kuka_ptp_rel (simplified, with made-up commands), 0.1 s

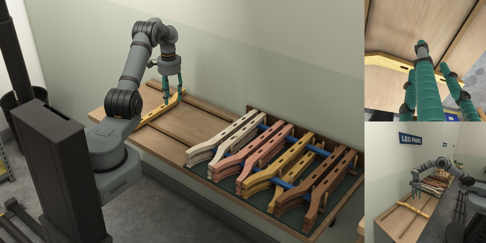R joints -20 -6 54 70 -18 67 29, 620 255 125, -2 -1 -100, -36 -93 2, 58. Torso joints 784. Base. Camera -531 -949 1159, 58 58 -57, 68 -73 -5

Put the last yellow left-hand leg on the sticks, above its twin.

PTP_REL {A1 -1.24, A2 -0.67, A3 3.77, A4 -5.84, A5 -0.86, A6 2.56, A7 -5.11}
